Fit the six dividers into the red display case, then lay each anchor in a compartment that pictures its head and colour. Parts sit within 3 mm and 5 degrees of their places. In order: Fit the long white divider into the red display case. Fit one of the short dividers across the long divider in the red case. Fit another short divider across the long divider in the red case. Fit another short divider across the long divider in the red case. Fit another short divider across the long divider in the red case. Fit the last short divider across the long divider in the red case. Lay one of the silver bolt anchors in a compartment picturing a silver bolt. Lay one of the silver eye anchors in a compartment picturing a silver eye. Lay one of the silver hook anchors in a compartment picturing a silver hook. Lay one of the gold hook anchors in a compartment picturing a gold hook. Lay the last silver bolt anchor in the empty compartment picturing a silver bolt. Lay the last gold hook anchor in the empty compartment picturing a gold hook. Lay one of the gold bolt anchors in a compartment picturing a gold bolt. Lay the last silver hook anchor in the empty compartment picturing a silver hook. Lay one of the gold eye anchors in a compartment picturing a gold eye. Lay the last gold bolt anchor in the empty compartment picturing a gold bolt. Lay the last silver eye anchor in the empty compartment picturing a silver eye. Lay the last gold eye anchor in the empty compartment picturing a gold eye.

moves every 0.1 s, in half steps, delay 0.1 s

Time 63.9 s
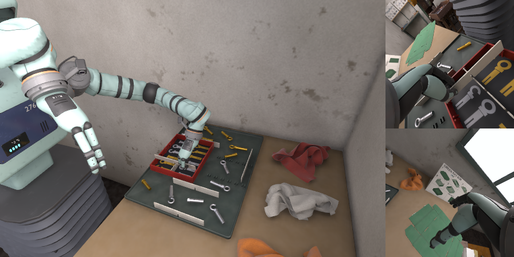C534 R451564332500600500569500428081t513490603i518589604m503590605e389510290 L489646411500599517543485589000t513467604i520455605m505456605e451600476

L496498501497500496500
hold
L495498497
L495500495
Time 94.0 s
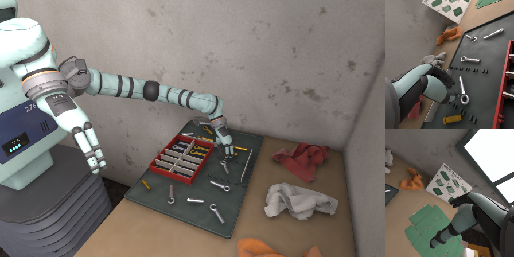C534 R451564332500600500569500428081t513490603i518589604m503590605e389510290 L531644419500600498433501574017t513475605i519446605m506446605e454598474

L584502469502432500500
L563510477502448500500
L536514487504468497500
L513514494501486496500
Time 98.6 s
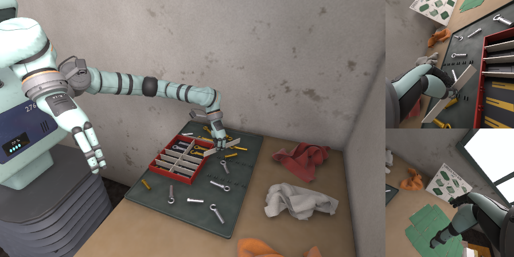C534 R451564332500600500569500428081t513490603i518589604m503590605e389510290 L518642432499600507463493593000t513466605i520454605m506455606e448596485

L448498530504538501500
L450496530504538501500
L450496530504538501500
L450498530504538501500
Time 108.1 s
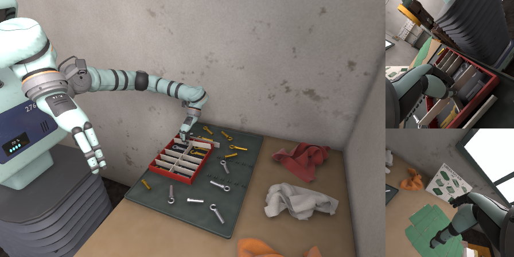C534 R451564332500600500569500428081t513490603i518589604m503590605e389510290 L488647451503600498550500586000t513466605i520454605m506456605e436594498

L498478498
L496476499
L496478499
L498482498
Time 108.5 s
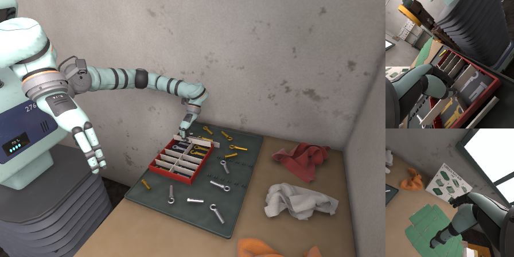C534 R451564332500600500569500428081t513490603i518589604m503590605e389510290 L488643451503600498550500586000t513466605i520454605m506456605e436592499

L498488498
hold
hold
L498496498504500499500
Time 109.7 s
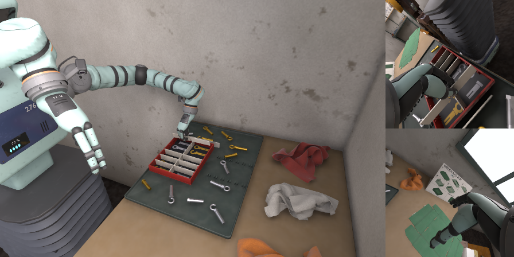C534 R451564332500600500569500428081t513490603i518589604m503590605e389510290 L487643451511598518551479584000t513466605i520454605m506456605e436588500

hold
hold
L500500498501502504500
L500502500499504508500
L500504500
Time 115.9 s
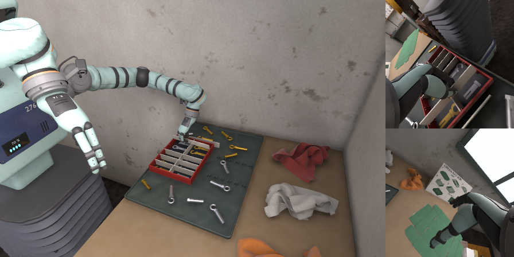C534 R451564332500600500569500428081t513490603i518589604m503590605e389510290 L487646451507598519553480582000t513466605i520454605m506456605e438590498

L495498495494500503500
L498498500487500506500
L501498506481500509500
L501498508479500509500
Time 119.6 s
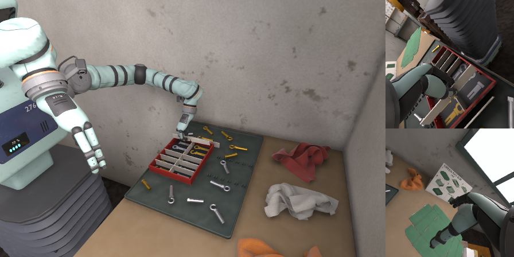C534 R451564332500600500569500428081t513490603i518589604m503590605e389510290 L487643451511598517551479584000t513466605i520454605m506456605e437587500

L500494500504502501500
L498496500
hold
hold
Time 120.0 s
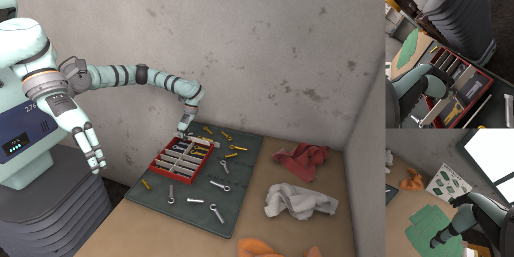C534 R451564332500600500569500428081t513490603i518589604m503590605e389510290 L487642451510597520552478582000t513466605i520454605m506456605e437587500

L496504499498498498500
L496512499495498497500
L498510498
L498506498
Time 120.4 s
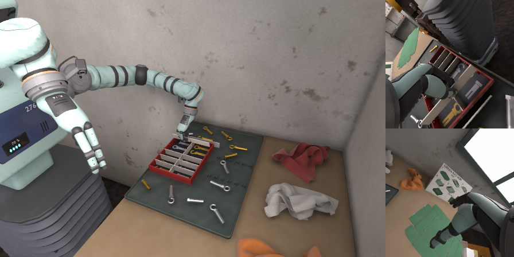C534 R451564332500600500569500428081t513490603i518589604m503590605e389510290 L487645451511598518551479583000t513466605i520454605m506456605e436589500

L498506498
L496504499
hold
L496498501500500500500
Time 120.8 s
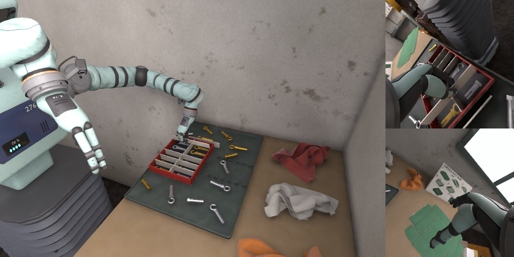C534 R451564332500600500569500428081t513490603i518589604m503590605e389510290 L487646451511598518551479583000t513466605i520454605m506456605e436589500

L496498501500500502500
L498500498503500504500
hold
L498498498
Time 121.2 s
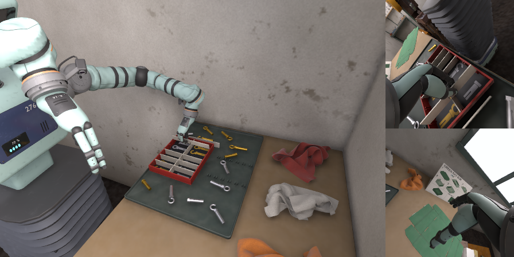C534 R451564332500600500569500428081t513490603i518589604m503590605e389510290 L487647451509598519552479583000t513466605i520454605m506456605e437590499

L497498496
L495498495
L495498493498500502500
L497498494494500503500
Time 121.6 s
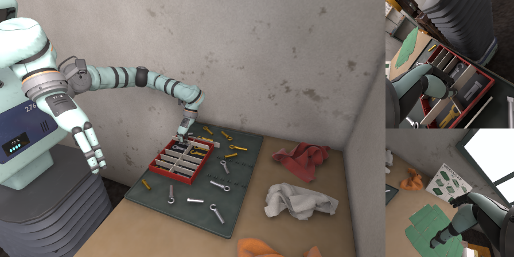C534 R451564332500600500569500428081t513490603i518589604m503590605e389510290 L486647450508598519552480583000t513466605i520454605m506456605e437590499

L500498500487500506500
L501498506479500509500
L501498508477500509500
L501500508481500509500
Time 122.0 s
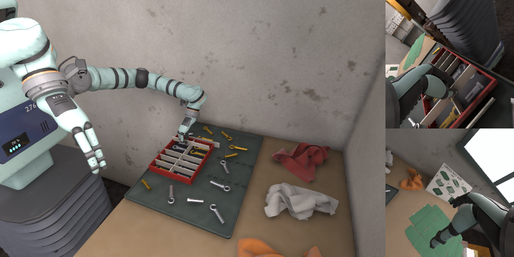C534 R451564332500600500569500428081t513490603i518589604m503590605e389510290 L487647451502600505553494585000t513466605i520454605m506456605e437592499

L499498504489500506500
hold
hold
L504508497496500503500
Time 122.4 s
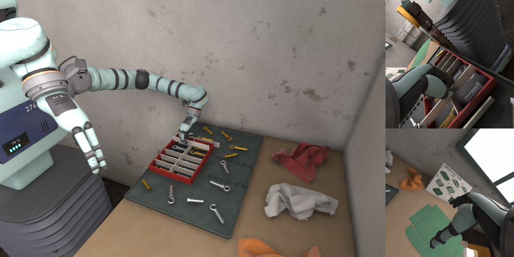C534 R451564332500600500569500428081t513490603i518589604m503590605e389510290 L487648451500600500553500585000t513466605i520454605m506456605e436593498

L506516499493502505500
L504516499495502505500
L502514498t499494498i500502499m499503499
L498508498
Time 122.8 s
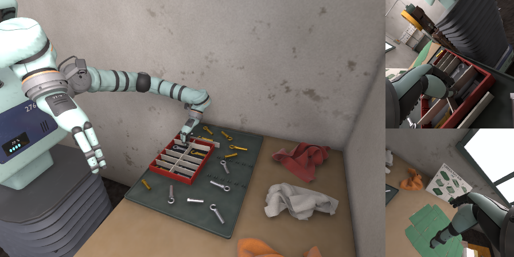C534 R451564332500600500569500428081t513490603i518589604m503590605e389510290 L488652451496600496553505585000t513466605i520454605m506456605e438596495

L498504498
hold
hold
hold
L497502496502500498500t499493497i499503499
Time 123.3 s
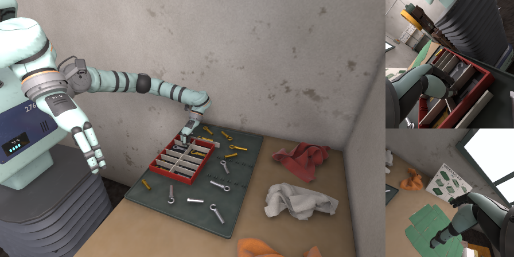C534 R451564332500600500569500428081t513490603i518589604m503590605e389510290 L488652451497600496553505585000t512466605i520454605m505456606e438596495

L497504494t500488495i499505498m500506497
L495502495500498498500t500484493i498507497m500507496
hold
hold
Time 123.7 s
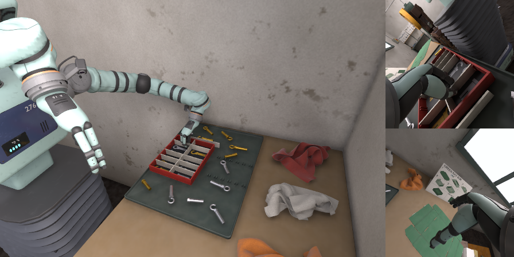C534 R451564332500600500569500428081t513490603i518589604m503590605e389510290 L488653451498600497553504585000t512466604i520455604m506457605e437597496

L497500496
hold
Lt500484494
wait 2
Lt500492497i500503499m499503498
Lt500500499i500500501m500501500
Lt500501500i500499500m500499500
Lt500501500i500498500m500498500
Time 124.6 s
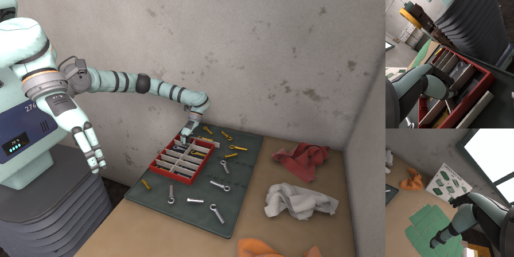C534 R451564332500600500569500428081t513490603i518589604m503590605e389510290 L488653451498600497553504585000t513469605i519455605m506456605e438597495

Lt500501500i500497500m500497500
Lt500502500i500496500m500497500
Lt500508499i500491500m500490500
Lt500511499i500491500m500489500
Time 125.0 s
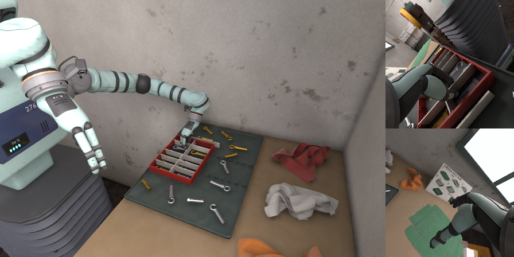C534 R451564332500600500569500428081t513490603i518589604m503590605e389510290 L488653450498600497553504585008t513472605i519450605m506452605e437597495

Lt500507500
hold
hold
hold
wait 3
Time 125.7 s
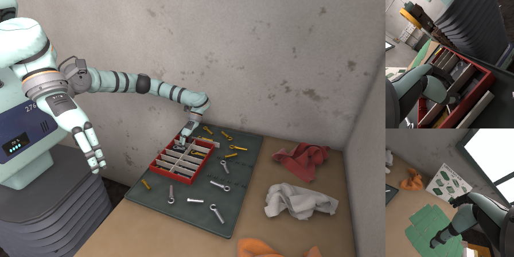C534 R451564332500600500569500428081t513490603i518589604m503590605e389510290 L488653450498600497553504585023t513479605i519443605m506443605e437597495

hold
L498488498
L498474500500498500500
L497460505500486500500
L495452509502468500500
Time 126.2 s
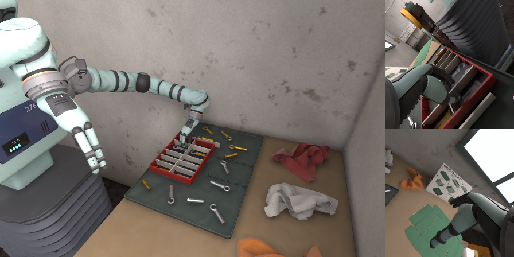C534 R451564332500600500569500428081t513490603i518589604m503590605e389510290 L488649451498600497549504587023t513479605i519443605m506443605e436594498

L496460513502450500500
L495478519500434500500
L495492521500424500500
L495496523500420500500
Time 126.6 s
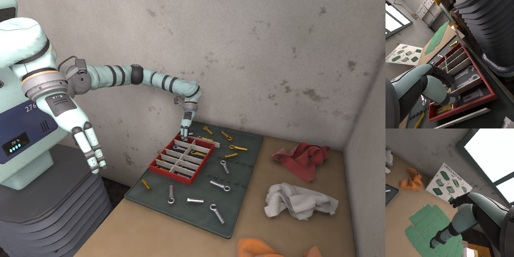C534 R451564332500600500569500428081t513490603i518589604m503590605e389510290 L488644455499600498503502600023t513479605i519443605m506443605e426587507

L495498523500420498500
L495498523502418498500
L495498523502418500500
L497498523502418500500e485416510
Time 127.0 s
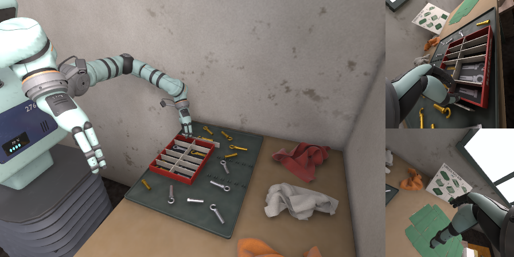C534 R451564332500600500569500428081t513490603i518589604m503590605e389510290 L487644460500600499445501583023t513479605i519443605m506443605e416574514

L495498521500422500500e498424500
L492496517500426500500e486474504
L492496517500426500500e469536511
L497496523500422500500e466568513
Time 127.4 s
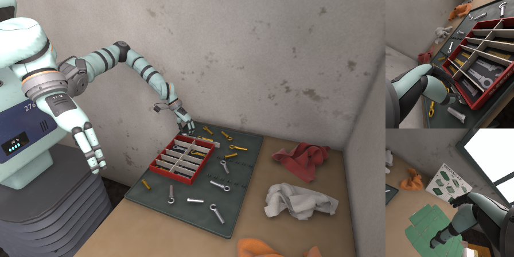C534 R451564332500600500569500428081t513490603i518589604m503590605e389510290 L486644464500600499408500540023t513479605i519443605m506443605e413568515

L500496524502424500500e479568505
L499500520502436500500e492554499
L498504512502454500500e499542496
L497508507502474500500e503526495
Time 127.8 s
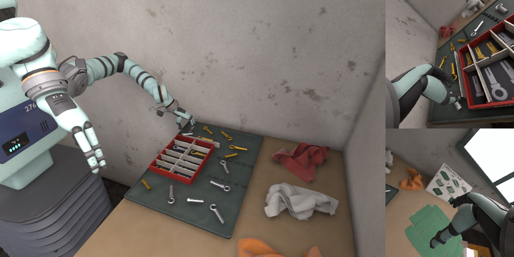C534 R451564332500600500569500428081t513490603i518589604m503590605e389510290 L486645469500600499400499494023t513479605i519443605m506443605e410580516

L498506502e504512497
Le502510498
hold
hold
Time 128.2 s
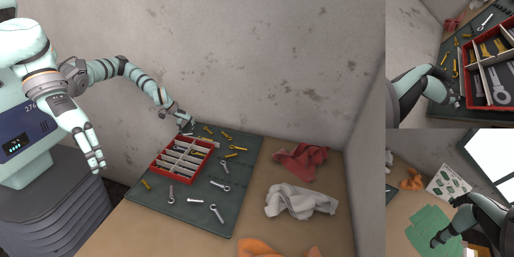C534 R451564332500600500569500428081t513490603i518589604m503590605e389510290 L487646469500600500401500490023t513479605i519443605m506443605e410581515

hold
L494504501
L490512503500498500500
L492516503
L496516501
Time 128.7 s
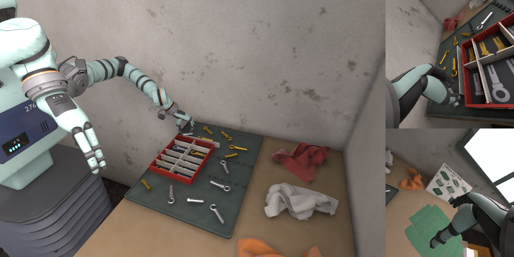C534 R451564332500600500569500428081t513490603i518589604m503590605e389510290 L486648470500600500401500489023t513479605i519443605m506443605e409584515

L500512500
L500508498
L503502495
L509498495
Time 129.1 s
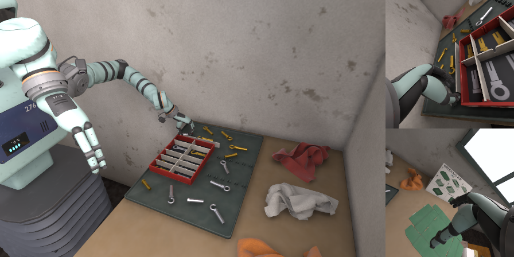C534 R451564332500600500569500428081t513490603i518589604m503590605e389510290 L486652469500600500401500489023t513479605i519443605m506443605e409586515

L513496492
L517496491
L521496489
L521496489
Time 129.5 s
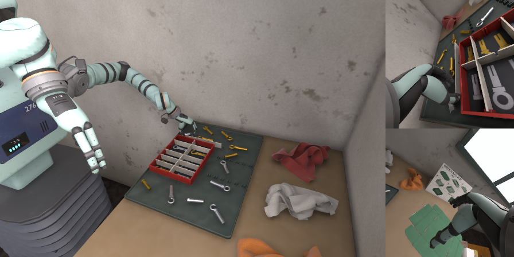C534 R451564332500600500569500428081t513490603i518589604m503590605e389510290 L490652468499600500401499489023t513479605i519443605m506443605e413589513

L519496489
L519496489
L519494489
L517494489
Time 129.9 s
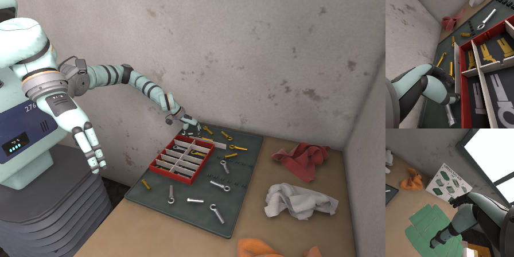C534 R451564332500600500569500428081t513490603i518589604m503590605e389510290 L495652466499600500401499489023t513479605i519443605m506443605e417591511

L509494495
L500490500
L494482501
L494474499
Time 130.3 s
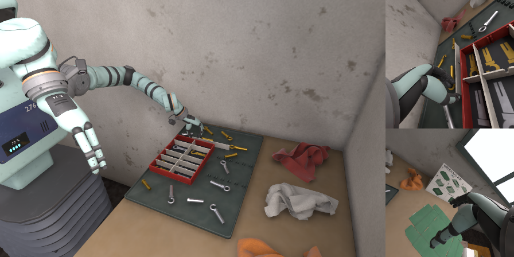C534 R451564332500600500569500428081t513490603i518589604m503590605e389510290 L497651465500600500401500489023t513479605i519443605m506443605e417591511

L503470495500492500500
L517468489502478500500
L537468478500456500500
L558470469500436500500
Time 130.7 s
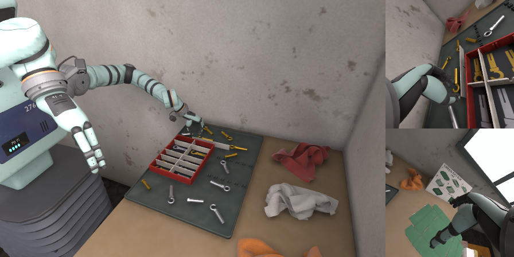C534 R451564332500600500569500428081t513490603i518589604m503590605e389510290 L499645464500600500403500477023t513479605i519443605m506443605e423593507

L569480463502422500500
L572490457502418500500
L571504457502420498500
L561516461502428498500
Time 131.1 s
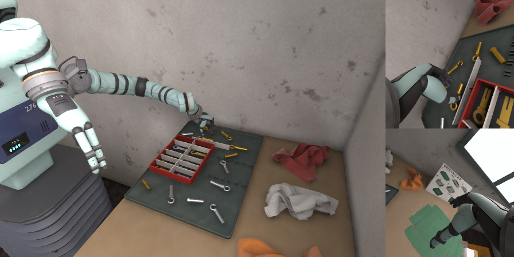C534 R452564332500600500569500428081t513490603i518589604m503590605e389510290 L515642456499600499431499427023t513479605i519443605m506443605e444604485

L540522472502448498500
L522522483502470498500
L507512493502486498500
L500502498
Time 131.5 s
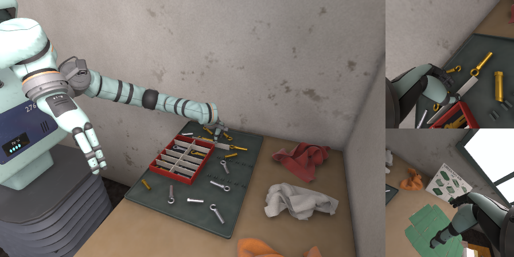C534 R451564332500600500569500428081t513490603i518589604m503590605e389510290 L523647451499600500459499409023t513479605i519443605m506443605e451606470

hold
hold
Lt500497500i501501500m500502500
L498496498500502500500t500496499i501500500m500501500
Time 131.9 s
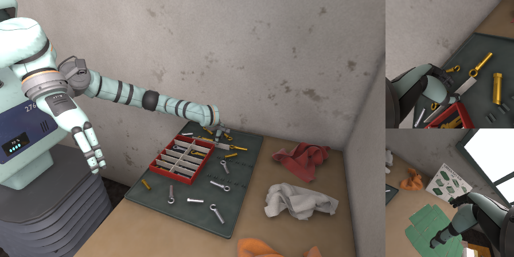C534 R451564332500600500569500428081t513490603i518589604m503590605e389510290 L523648451500600500460500408022t513478605i520443605m506443605e451606470

L498496498t501491498i500502500m500503499
Lt500499500i500499500m499500500
Lt500495499i499502500m500502500
Lt500503501i500501500m500500501
Lt500498500m500501500
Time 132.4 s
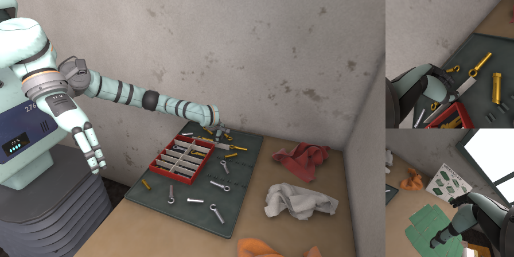C534 R451564332500600500569500428081t513490603i518589604m503590605e389510290 L524648451500600500459500409015t513473604i520445605m505445605e451606470

L498496498t501493498i500504499m500504499
Lt500503500i500500501m500501500
L496502499i500500501m500499501
L494508499500502502500m500498501
L496514501
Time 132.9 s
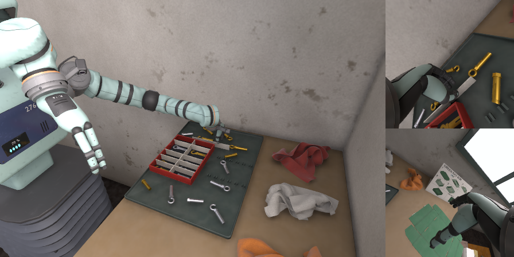C534 R451564332500600500569500428081t513490603i518589604m503590605e389510290 L523649450500600500459500409016t513474604i520446606m505446605e451607470

L498518500t500501501
L498514500
L496508499
L496502499
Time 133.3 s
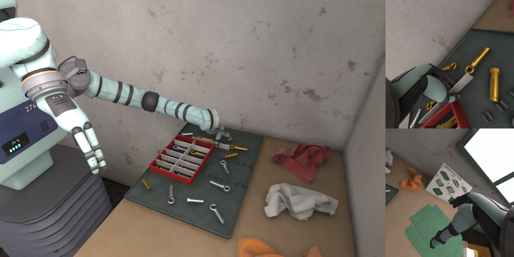C534 R451564332500600500569500428081t513490603i518589604m503590605e389510290 L523653451499600500459500409018t513476605i520446606m505446605e450608470

hold
hold
Lt500496500i500504500m500503500
Lt500494500i500506500m500505500
Lt500494500i500507500m500505500
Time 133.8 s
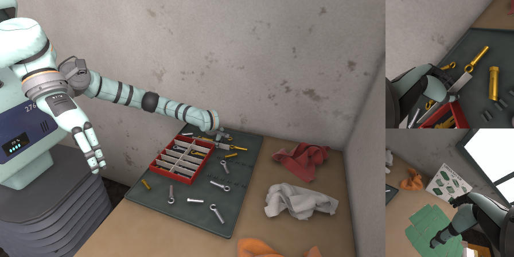C534 R451564332500600500569500428081t513490603i518589604m503590605e389510290 L523653450499600500459500409014t513474605i520448606m505447606e450608470

Lt500494500i500507500m500506500
Lt500495500i500507500m500506500
Lt500495500i500506499m500506500
Lt500498499i500503499m500501499
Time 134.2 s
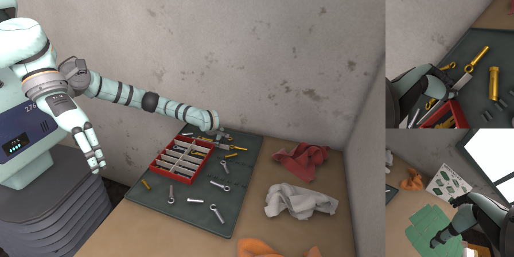C534 R451564332500600500569500428081t513490603i518589604m503590605e389510290 L523653450499600500459500409001t513468605i520455606m505454606e450608470

hold
hold
hold
Lm500501500
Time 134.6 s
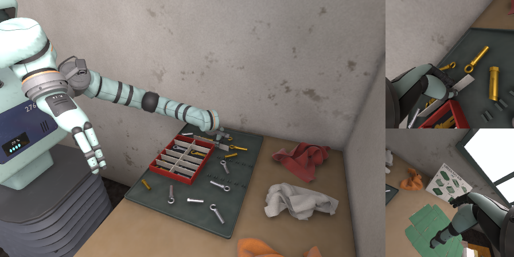C534 R451564332500600500569500428081t513490603i518589604m503590605e389510290 L523653450499600500459500409001t513468604i521456606m505454605e450608470

Lt501496499
Lt501494498i499503499m500503499
L498494500
L498482500
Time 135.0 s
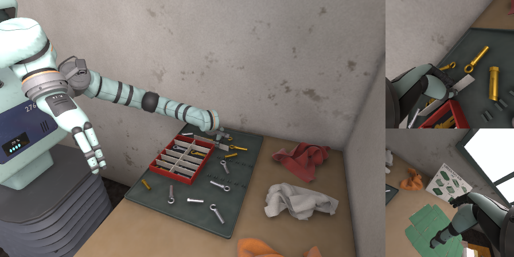C534 R451564332500600500569500428081t513490603i518589604m503590605e389510290 L523653450499600500459500409000t513467604i521456606m506454605e450608470

L498464498
L496450499500504500500
L492446499500510500500
L488462498500518500500e496486525
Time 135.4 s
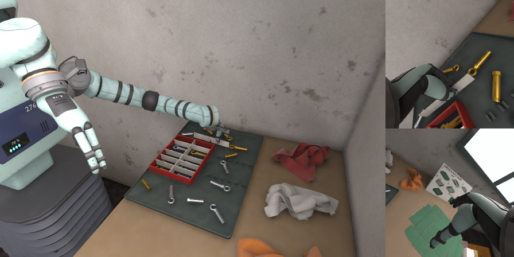C534 R451564332500600500569500428081t513490603i518589604m503590605e389510290 L523645450499600500456499410000t513467604i520456606m506454605e450606472

L483482496500526500500
L481494497498534502500
L482496499498536502500
L481496497498536502500
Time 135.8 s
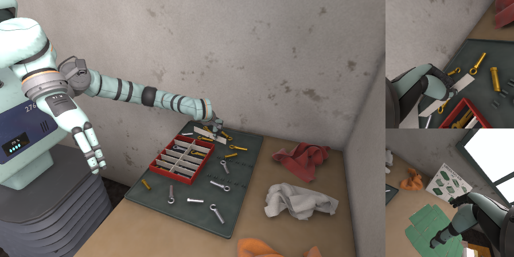C534 R451564332500600500569500428081t513490603i518589604m503590605e389510290 L520642450499600500438499421000t513467604i520456606m506454605e447604480

L479496497498538502500
L479496497498538500500
L481496497498536500500
L481496497498536502500
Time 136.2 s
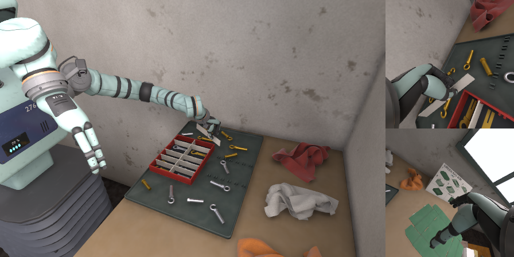C534 R451564332500600500569500428081t513490603i518589604m503590605e389510290 L516642449498600499418498442000t513467604i520456606m506454605e442602488

L481496497498538502500
L479496497500538502500
L479496497500536502500
L481496497498536502500
